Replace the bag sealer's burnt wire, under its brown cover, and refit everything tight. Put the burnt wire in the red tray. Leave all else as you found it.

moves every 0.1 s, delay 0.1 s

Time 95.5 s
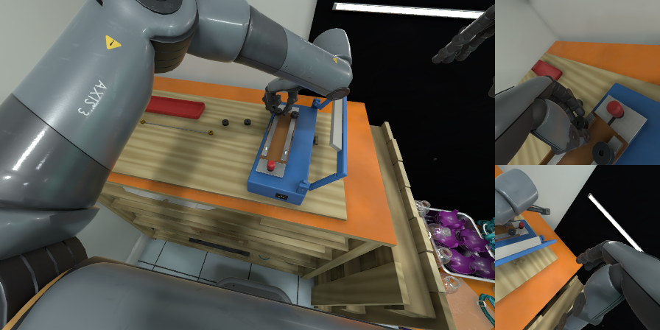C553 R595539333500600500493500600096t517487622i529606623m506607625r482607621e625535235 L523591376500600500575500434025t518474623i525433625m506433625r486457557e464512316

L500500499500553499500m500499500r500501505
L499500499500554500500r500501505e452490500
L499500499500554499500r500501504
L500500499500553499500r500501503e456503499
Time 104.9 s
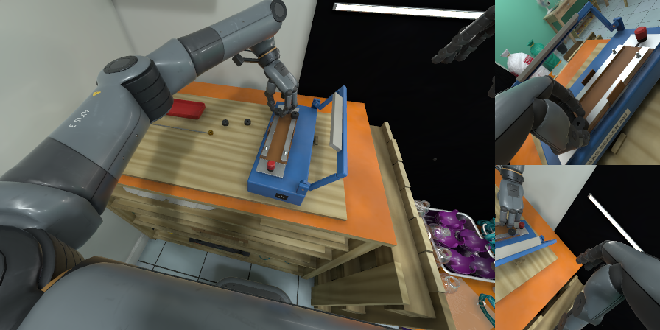C553 R595539333500600500493500600096t517487622i529606623m506607625r482607621e625535235 L523591376501600500419501559020t517473623i525437625m506437625r487460566e451543325

Lt500499500i500501500m500501500
L499500500t501490498i500503498m500503498r500500499
Lt502482496i500506498m500506497r500500497
Lt502479494i499509497m500509496
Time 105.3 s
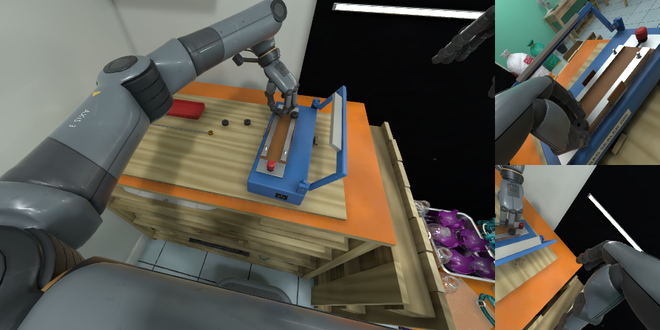C553 R595539333500600500493500600096t517487622i529606623m506607625r482607621e625535235 L522591376501600500419501559018t517472623i525439625m506438625r487460566e450543325

Lt502481494m500509496r500500497
L500499500500493500500t501481494i499511496m500511495r500500497
L500499500500482501500r500500497e475496500
L500499500501469500500i499510497r500500497
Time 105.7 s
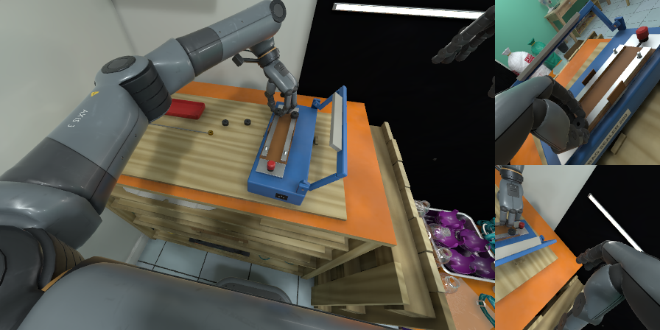C553 R595539333500600500493500600096t517487622i529606623m506607625r482607621e625535235 L522591376500600499415500552016t517471623i525439624m506438625r487460562e445543325

L500499500501456500500
L500499500500451499500t502481494r500499497e456478492
L500499500500454499500e471460489
L500499500500457500500e488447487
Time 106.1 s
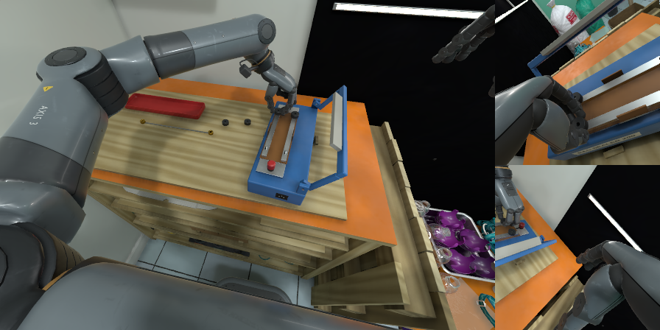C553 R595539333500600500493500600096t517487622i529606623m506607625r482607621e625535235 L523591376500600500400500491016t516471623i525439625m506438625r487459558e428533321

L500499500500460500500t503481494r500499499e499451487
L499499500501463499500
L499499500501465499500e508473492
L499499500500463500500
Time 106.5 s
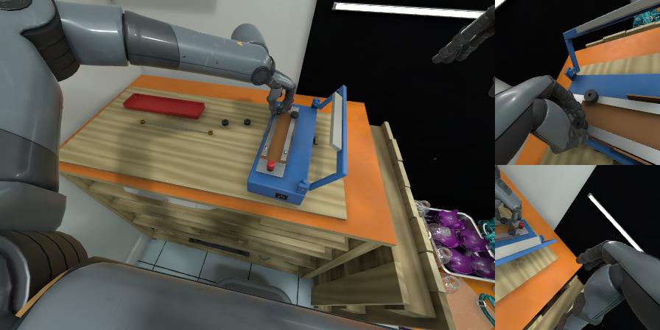C553 R595539333500600500493500600096t517487622i529606623m506607625r482607621e625535235 L523591376501600499422500438016t516471623i525439625m506438625r487458557e429516317

L500499500500458501500e517487499
L500499500500455501500
L500500500501450501500e533493502
L500499500501447501500
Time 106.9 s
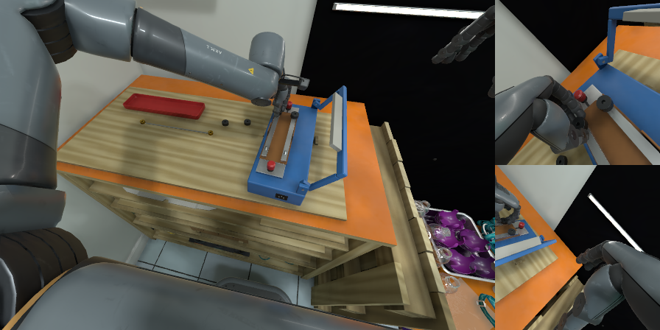C553 R595539333500600500493500600096t517487622i529606623m506607625r482607621e625535235 L523591376501600498475499403016t516470623i525439625m506438625r487458557e439512317

L500499500500446501500e548500501
L500499500500445501500
L500499499500445501500
L500499499500449501500e549517498
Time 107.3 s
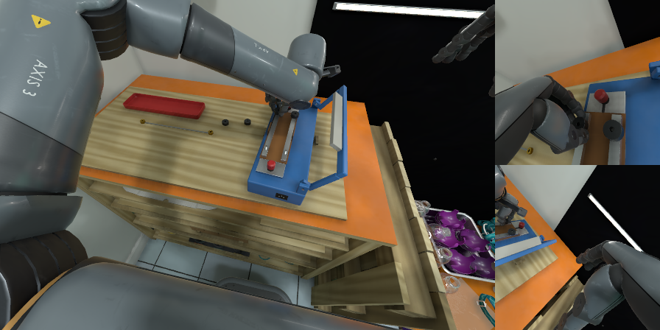C553 R595538333500600500493500600096t517487622i529606623m506607625r482607621e625535235 L523591376502600499545499411016t516471623i525439625m506438625r487458557e454513318

L500500499500460502500
L501500498499473501500
L501499498499487500500
hold
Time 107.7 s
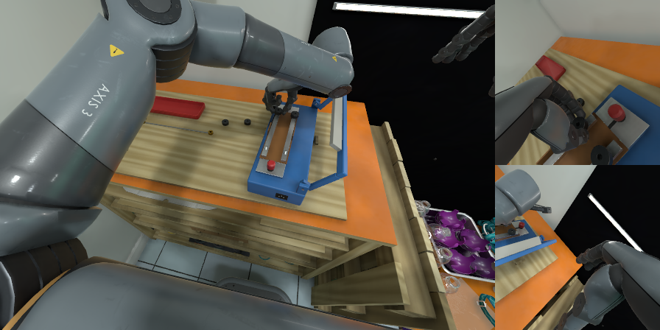C553 R595539333500600500493500600096t517487622i529606623m506607625r482607621e625535235 L523591377501600500589499455016t516470623i525439625m506438625r487458557e470520317

hold
L501500498500501501500
Lt502489497i500506498m500507498r500499500
Lt500498500i500501500m500501500r500499500
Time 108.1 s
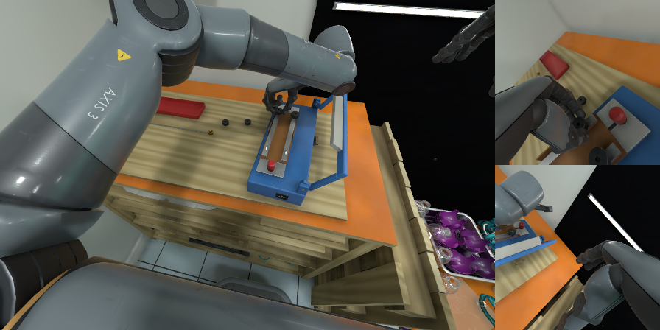C553 R595539333500600500493500600096t517487622i529606623m506607625r482607621e625535235 L523591377501600500589499455016t516471623i525439625m506438625r487458557e471521317

L500499499500502500500t500501500i500499500m500499500r500501500
Lt500501500i500499500m500499500r500501500
L501500499499506500500t500502500i500498500m500498500
L501500499499515500500t500502500i500498500m500498500
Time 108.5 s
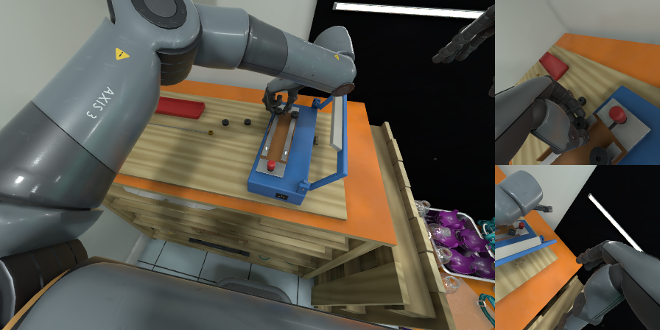C553 R595539333500600500493500600096t517487622i529606623m506607625r482607621e625535235 L523591376501600500589499454019t517472624i525437625m506436625r487458557e470520317

L500500499500526500500t500504500i501494499m500495499r500501503e478484501
L499500499501540500500t500502500i501494499m500495499r500501505
L499499499500550500500i500496499m500497499r500501505
L499499499500554500500i500499500r500500506e451488500
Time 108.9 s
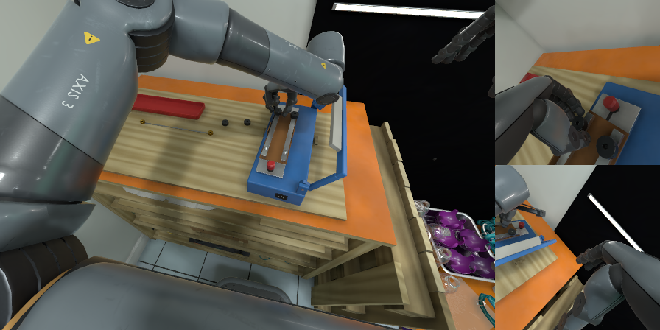C553 R595539333500600500493500600096t517487622i529606623m506607625r482607621e625535235 L523591376500600500556500417028t516475624i526431624m506431624r487459561e455514318

L499500500500555499500i500501500m500501500
L499500500500554499500r500500503e453500498
L499500500500552500500r500500502
L500499500500548500500
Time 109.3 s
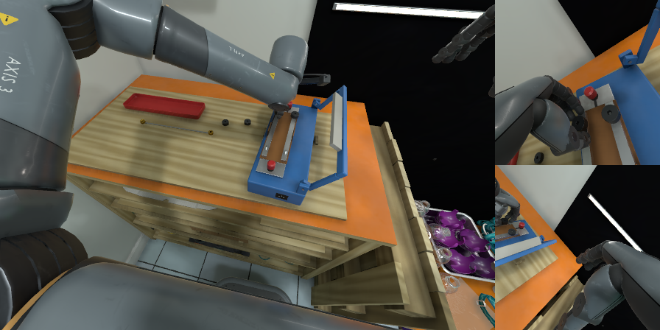C553 R595539333500600500493500600096t517487622i529606623m506607625r482607621e625535235 L523591376500600499488499401028t516475624i526431624m506431624r487459566e440512317

L499499500500545499500e481501497
L499499501500540499500
L500499502500536499500
L500500502500534500500e489531509
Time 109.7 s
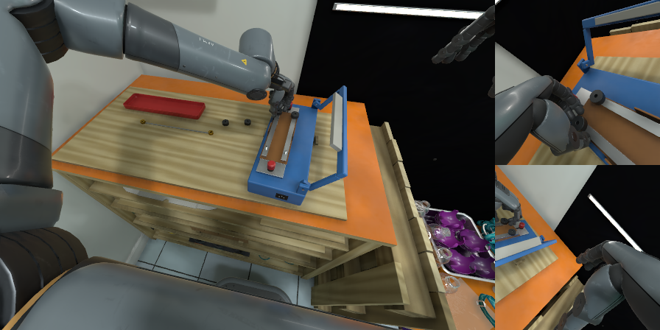C553 R595539333500600500493500600096t517487622i529606623m506607625r482607621e625535235 L523591375500600500423500436028t516475624i526431624m506431624r487460567e430515317

L499500501500535500500e489547513
L498500501500539500500e497556514
L498500501500543500500e511552512
L499501501500548500500
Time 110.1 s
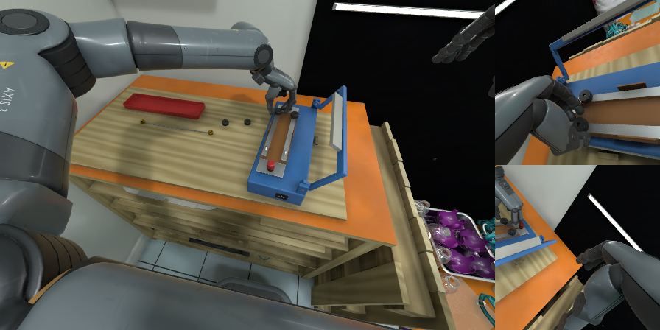C553 R595539333500600500493500600096t517487622i529606623m506607625r482607621e625535235 L523590376500600500402500478028t516475624i526431624m506431624r487460567e427531321

L501500500500550500500
L502500499500543500500
L501499499500532500500
L500499499501517501500
